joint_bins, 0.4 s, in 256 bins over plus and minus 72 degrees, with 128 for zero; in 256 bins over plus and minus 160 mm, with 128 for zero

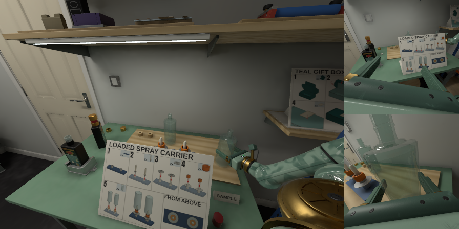R joints 67 104 -121 113 90 63 -38, 361 -570 110, 96 -21 -19, -22 -98 0, 84. L joints 2 47 20 132 -94 70 -71, 414 231 287, 48 -85 -22, -87 -42 -25, 110. Torso joints 310. Base. Head -36 28. Camera 150 -54 575, 71 -53 -46, -59 -80 0

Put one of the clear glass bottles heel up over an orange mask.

131 137 134 134 128 115 116 170 128 128 128 128 128 128 128 255 127 128 128 128 128 128
